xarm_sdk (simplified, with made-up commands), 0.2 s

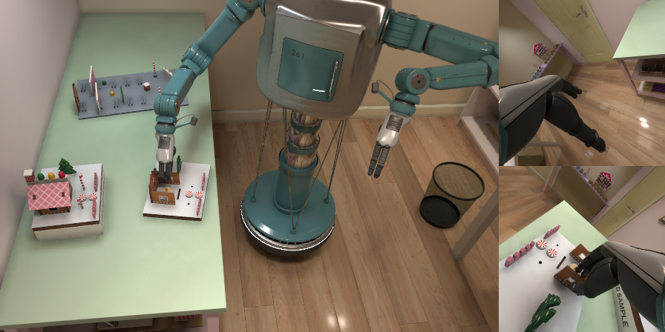R 528 -314 72, 5 1 -100, 95 31 5, 21, tips 16 29 124, 21 65 126, 4 65 125. L 412 294 313, 0 0 -100, -100 0 0, 96, tips 15 12 123, 21 -106 124, 4 -106 125. Base. Camera 1337 255 1162, -64 -23 -73, -39 92 6
right.set_servo_cartesian([528.0, -313.8, 72.1, 177.4, 0.5, 108.1])
right.set_gripper_position(186)
right.move_thumb(15.6, 28.5, 124.4)
right.move_index(20.8, 64.6, 125.6)
right.move_middle(4.1, 64.5, 125.0)
left.set_servo_cartesian([411.7, 293.7, 313.1, -179.9, -0.1, -90.1])
left.set_gripper_position(850)
left.move_thumb(15.1, 12.0, 123.1)
left.move_index(21.2, -105.7, 124.2)
left.move_middle(4.1, -106.2, 125.3)
base.move(0.0, 0.0, 0.0)

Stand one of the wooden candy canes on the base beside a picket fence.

right.set_servo_cartesian([528.7, -314.6, 96.1, 177.3, 0.5, 108.0])
right.move_thumb(15.8, 28.9, 123.6)
right.move_index(20.8, 65.3, 124.9)
right.move_middle(4.6, 64.6, 125.0)
base.move(0.1, -0.1, 0.0)
